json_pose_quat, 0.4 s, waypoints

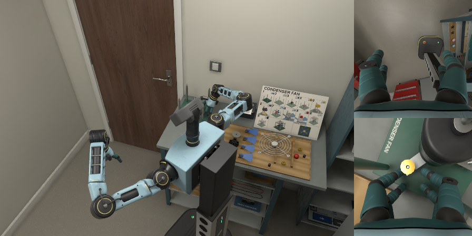R 370 -565 37, 28 30 -91, 72 -69 -1, 31, tips 18 -25 131, 19 23 131, -19 22 131, -19 -22 131. L 338 321 314, 0 0 -100, 0 -100 0, 112, tips 19 66 131, 19 -66 131, -19 -66 131, -19 66 131. Base. Camera -516 736 1457, 49 -54 -69, -77 -64 -4
{"right": {"position": [0.370, -0.565, 0.037], "rotation": [0.085, -0.899, -0.384, -0.191], "gripper": 0.031, "thumb": [0.018, -0.025, 0.131], "index": [0.019, 0.023, 0.131], "middle": [-0.019, 0.022, 0.131], "ring": [-0.019, -0.022, 0.131]}, "left": {"position": [0.338, 0.321, 0.314], "rotation": [0.001, -1.000, 0.000, 0.001], "gripper": 0.112, "thumb": [0.019, 0.066, 0.131], "index": [0.019, -0.066, 0.131], "middle": [-0.019, -0.066, 0.131], "ring": [-0.019, 0.066, 0.131]}, "base": [0.000, 0.000, 0.000]}

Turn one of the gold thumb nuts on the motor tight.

{"right": {"position": [0.363, -0.560, 0.037], "rotation": [0.083, -0.900, -0.382, -0.192], "gripper": 0.028, "thumb": [0.019, -0.022, 0.131]}, "left": {"position": [0.340, 0.321, 0.313]}, "base": [0.000, 0.000, 0.001]}
